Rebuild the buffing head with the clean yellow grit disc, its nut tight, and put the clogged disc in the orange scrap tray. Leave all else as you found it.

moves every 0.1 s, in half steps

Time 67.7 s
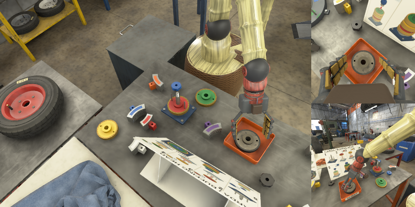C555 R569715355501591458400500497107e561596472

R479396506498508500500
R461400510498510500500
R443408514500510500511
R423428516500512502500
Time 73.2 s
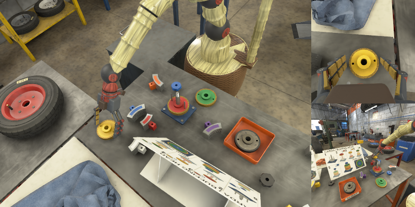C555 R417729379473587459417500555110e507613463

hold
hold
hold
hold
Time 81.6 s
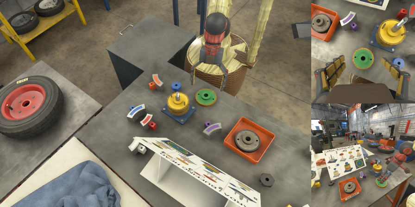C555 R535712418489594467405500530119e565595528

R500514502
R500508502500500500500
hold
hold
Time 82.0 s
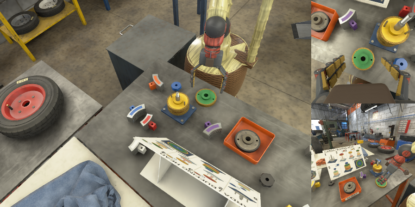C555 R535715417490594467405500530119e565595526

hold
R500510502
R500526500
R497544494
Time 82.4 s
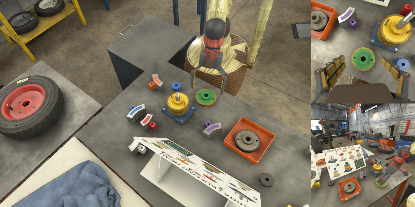C555 R535718417490594468405500530119e564595523

R495552492
R497546494
R498532496498500500471
R498516500
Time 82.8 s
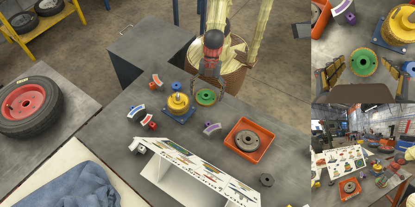C555 R534728415490594468405500530119e562595514

R500508502
hold
hold
hold
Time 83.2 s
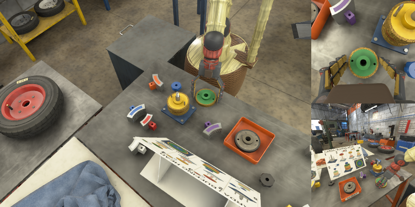C555 R534730415490594467405500530104e562595513

hold
hold
R498498502
hold
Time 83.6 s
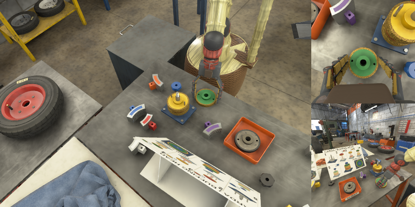C555 R534730415490594467405500530100e562595513

hold
R500486502
R500468502
R500438502500502500500
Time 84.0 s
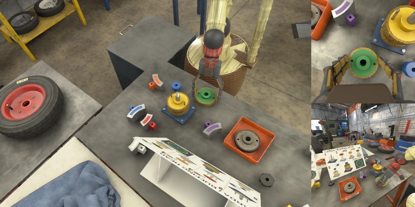C555 R534727415490594467405500530099e562595515

R500416504500506500500
R500396504500508500500
R498388502500510500500
R498384500500510500500
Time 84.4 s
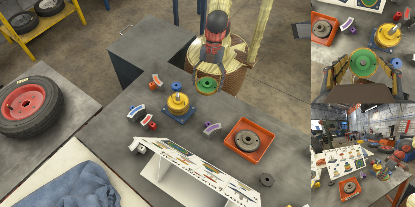C555 R534705415488594468407500536099e565595528

R494388499500510500500
R473398491500510500500
R448412480500512500500
R422442468500512500500
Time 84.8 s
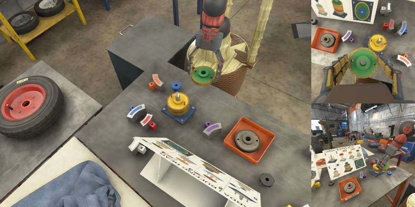C555 R527686412486594469410500543099e567594531

R407468462500510500500
R399484461500510502500
R401488462498510504500
R418506471498508504500
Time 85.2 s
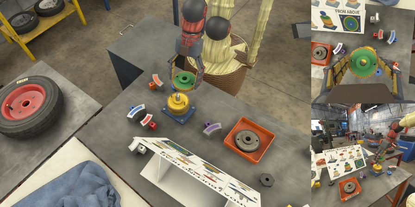C555 R509684404484594471412501548099e565590515

R441524478498506502500
R469530489
R490524499
R500514504
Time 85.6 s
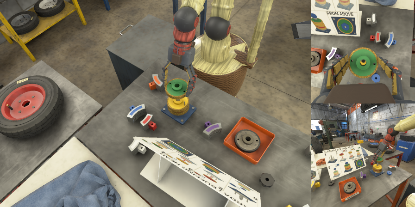C555 R501691401483594471414500551099e562590507

R500506504
hold
hold
hold
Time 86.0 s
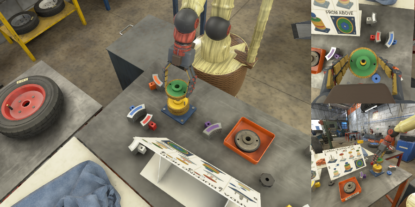C555 R501692401483594471414500551099e561590507

hold
R500506502
R500520500
R500538500
R498546502
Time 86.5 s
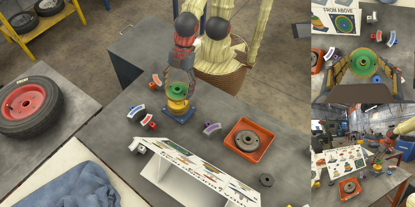C555 R501695400483594471414500551099e560591505

R498542504
R500530504
R502522504
R500520504
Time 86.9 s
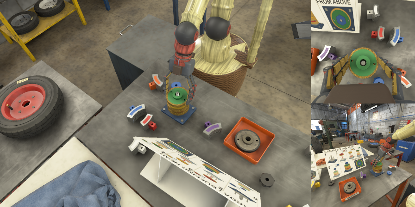C555 R501705401483594471414500551099e559591502

R500512502
R500506502500502500500
hold
hold
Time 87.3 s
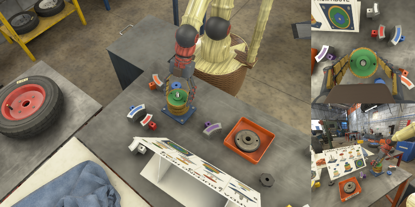C555 R501707401482594470414500552099e558591501

hold
R500500502500500500519
R500498502
hold
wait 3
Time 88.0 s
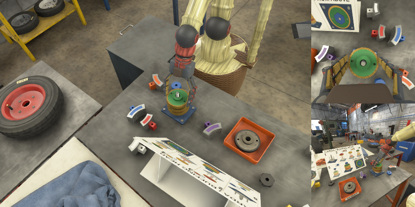C555 R501708400482594471414500551105e558591501

hold
hold
hold
hold
R498486504
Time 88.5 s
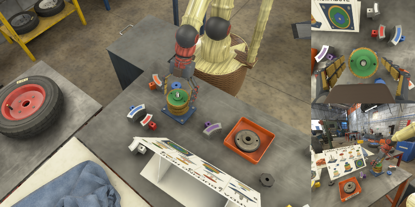C555 R501708401482594471414500551119e558591501

R498472504500498500500
R500454504502490500500
R501444506506482499500
R499440512508476501500
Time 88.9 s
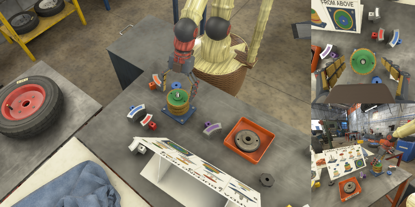C555 R501701401484594471412499547119e560591504

R500444522508470501460
R501452532510468501460
R500464538510468501460
R498476538510466501500
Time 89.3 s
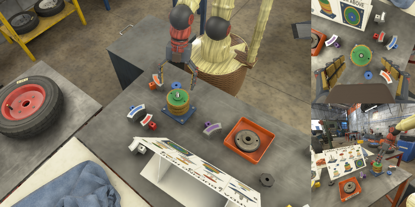C555 R501690407490596474403496523119e562590508

R499484542510466501500
R499490550512468503500
R500496556512468503460
R500502560510468501463
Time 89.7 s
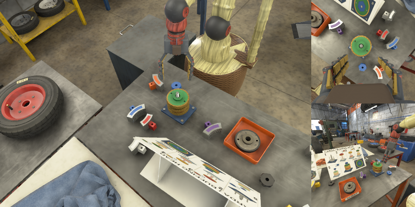C555 R501688416495598480400494498096e565590511

R498506559510468501500
R498510553512466501500
R499516544512466503500
R498526540510468503500
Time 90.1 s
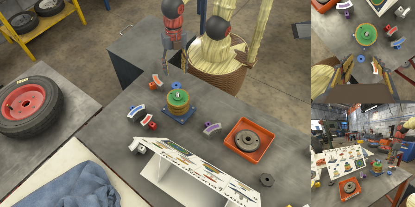C555 R501691427498599486404495472068e568590512

R500534536510468501500
R499544528512468501500
R500550518512466503500
R499556510510466503500
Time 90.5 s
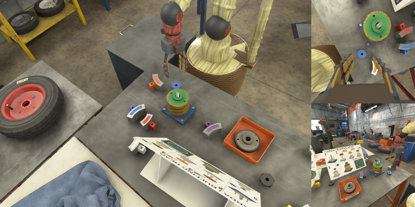C555 R500700433500600494414497449068e565591509

R501558506508468501500
R500556504508474501500
R500546504506480501500
R500536504
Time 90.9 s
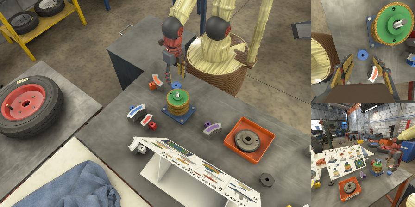C555 R501712434500600500426500433068e560591503

R500524502
R500514502
R500508502
R500502502500500500500
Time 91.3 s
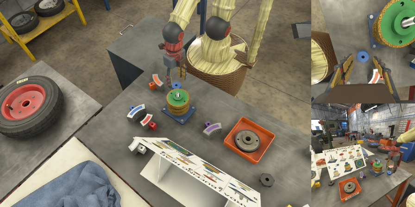C555 R501716434500600500427500432068e558591501

hold
hold
R500506504500500500497
R500518504
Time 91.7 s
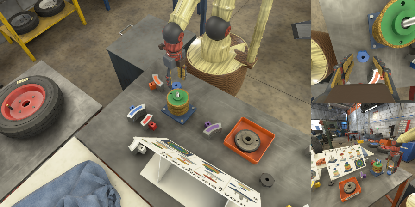C555 R501717434500600500427500432068e558592501

R500532502
R498536500
R500532502
R500520504498500500469
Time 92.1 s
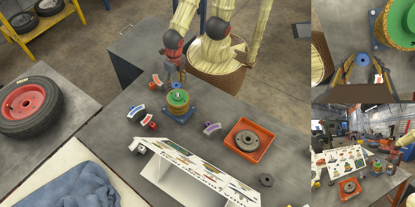C555 R500724433500600500427500432065e555592497

R500510504
R500504502
R500502500
hold
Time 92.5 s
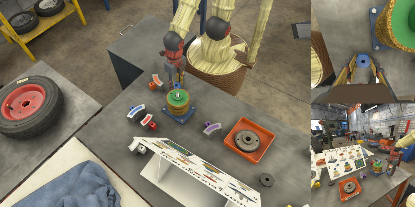C555 R501727434500600500427500432043e554593497

hold
R500486502
R500472502500496500500
R500458504500486500500
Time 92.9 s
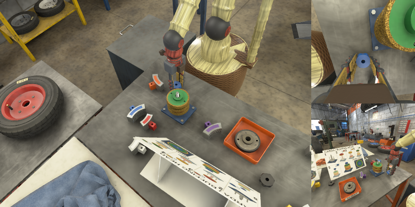C555 R501725433500600500427500432043e555592498

R500450504500476500500
R500442502500468500500
R500438502502464500500
R500438502502464500500
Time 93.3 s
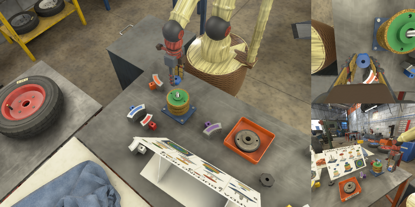C555 R501713434500600500445500417043e559591503

R500438502500464500500
R500438504500464500500
R500438504500464500500
R500438502500464500500
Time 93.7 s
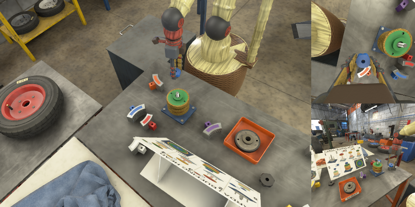C555 R501700434500600500469500405043e564590508

R500440500500464500500
R500446496502464500500
R499452488502464500500
R500460480500464500500
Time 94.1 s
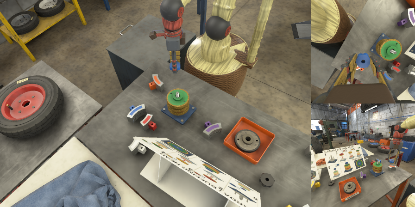C555 R501689432500600500496500400043e565590509

R501464472500464500500
R502470464500464500500
R499476456498464500500
R501486450498466500500
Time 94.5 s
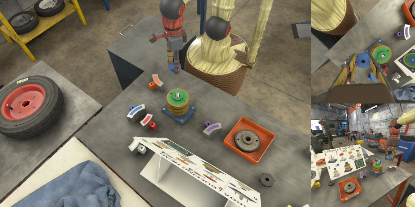C555 R501683424500600500523500403043e562589506

R500490448500466500500
R502492445500464500500
R500492444498464500500
R500492448498464500500
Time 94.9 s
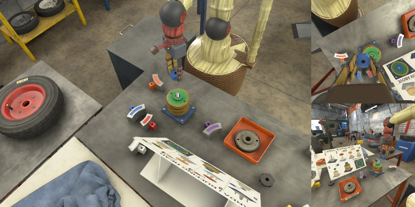C555 R501682412499600501548501412043e556589498

R501496452498466500500
R502508462498474498500
R501522472498482498500
R498528486
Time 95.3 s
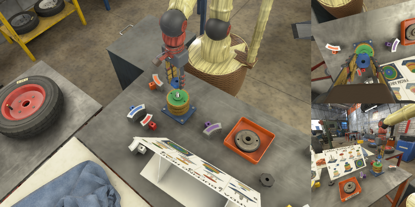C555 R501684402500600500564500423043e552590491

R500526496
R500516502
R500508504
hold
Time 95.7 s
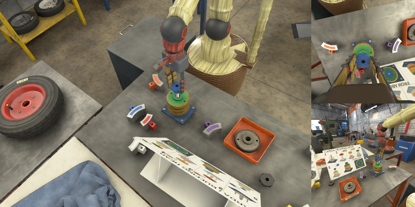C555 R501689402500600500565500424043e551590489

hold
hold
R500504502
R500512502
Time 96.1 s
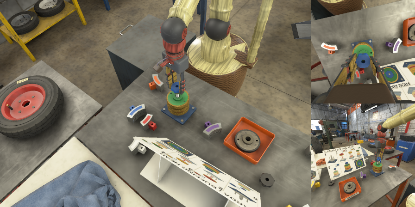C555 R501690402500600500565500424043e551590489

R500518502
R500516504
R500516504
R500516504
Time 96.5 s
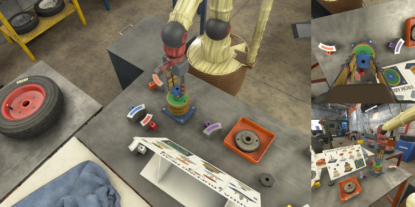C555 R501694402500600500565500424043e551590488

R498514502
R498508502
hold
hold
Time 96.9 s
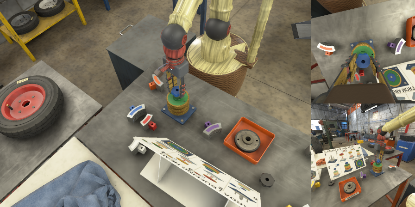C555 R501696402500600500565499424043e550591487

R500502504500530500500
R500502504500562500500
R500502504500586500500
R500502504500602500500
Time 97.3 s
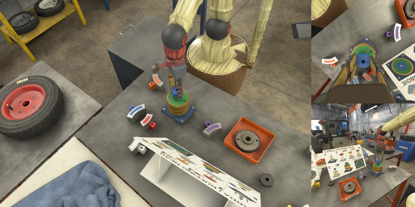C555 R501696402500600500522500402043e550591488

R500502504500610498500
R500502504498612498500
R498502504498612498500
R498502504498610498500
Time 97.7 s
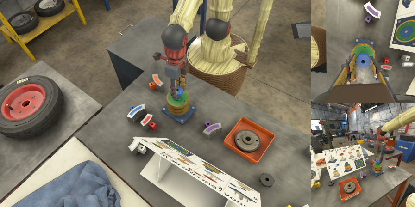C555 R501696401500600500444500417043e550591487

R498502504498610498500
R500502504498612498500
R500502504498612498500
R501502506498612498500
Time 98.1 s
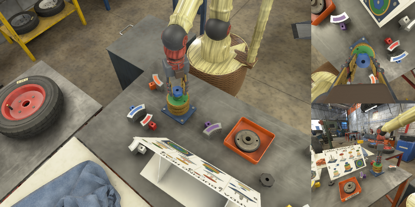C555 R501696401500600500401500484043e550591487

R501502506498612498500
R501502506498612498500
R501502506498610498500
R501502506498610498500
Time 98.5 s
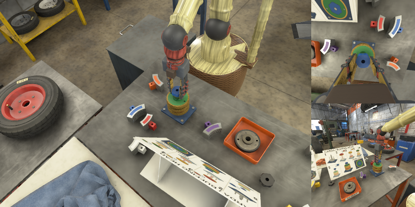C555 R501696401499600500421499561043e550591487

R501502506498612498500
R501502506498612498500
R501502506496612498500
R501502506496612498500
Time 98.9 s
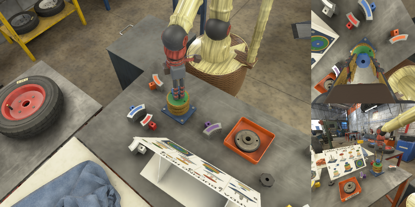C555 R501696401499600501491499600043e550591487

R500502504496610498500
R500502504498610498500
R500502504496612498500
R500502504496612498500
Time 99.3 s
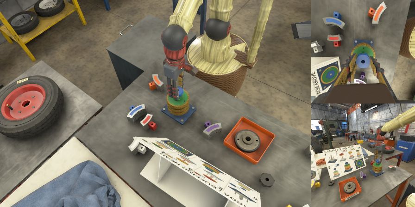C555 R501696401500600501566500575043e550591487

R500502504496612498500
R500502504498612498500
R500502504498610498500
R500502504498604498515
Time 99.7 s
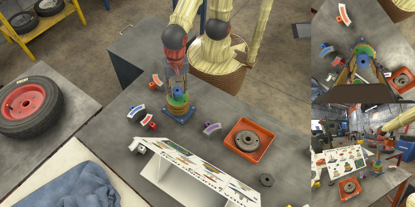C555 R501696402500600500600500504042e550591487

R500502504498578498500
R500502504500546500500
R500502504500520500500
hold
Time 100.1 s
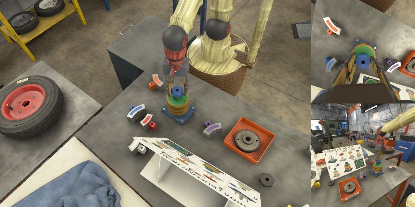C555 R501697402499600501597501474049e550591487

hold
hold
hold
hold
R500498502500470500500
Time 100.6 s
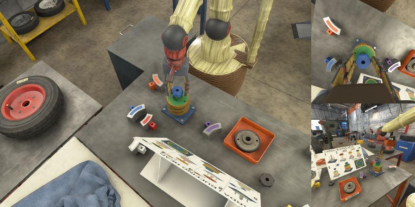C555 R501697402500600500597500474058e550591487

R500498502500438500500
R500496502500414500500
R500496502500400500500
R500496504500392500500
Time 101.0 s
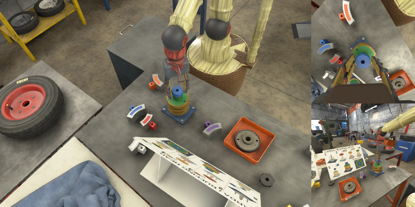C555 R501697402500600500595500532058e550591487

R498498504500390502500
R498498502500390502500
R500498502502392502500
R500496502502392500500
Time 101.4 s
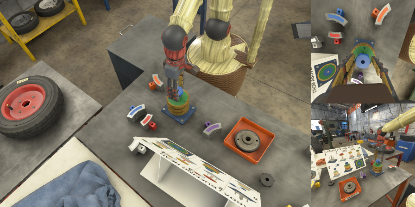C555 R501697402500600500542500591058e550591487

R500496504500392500500
R498496504500392500500
R500498504500392502500
R500498502500390502500
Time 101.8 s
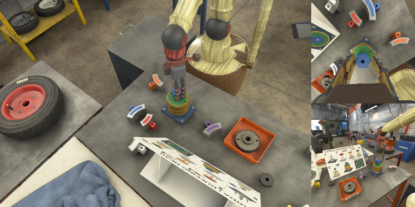C555 R501697402500600500463500593058e550591488

R500498502500390502500
R498496502502392502500
R498496502502392502500
R500498502500392500500
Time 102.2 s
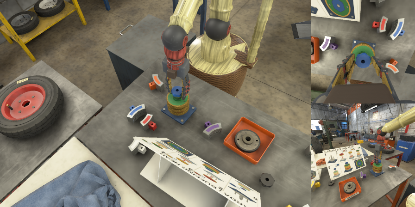C555 R501697402500600500407500537058e550591487

R500498504500392500500
R500496504500392502500
R500496502500390502500
R500498502500390502500
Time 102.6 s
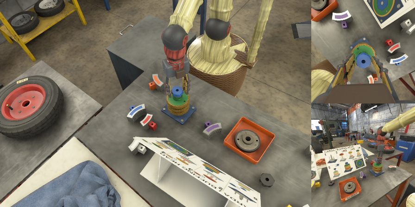C555 R501697402500600500409500458058e550591488

R498498502502392502500
R498496504502392502500
R500496502500392500500
R500496504500392500500
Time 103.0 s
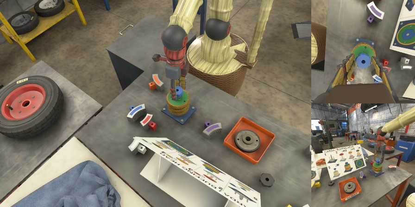C555 R501697402500600500458500409058e550591487

R500498504500396500477
R500498502500424500500
R500498502500458500500
R500496502500482502500
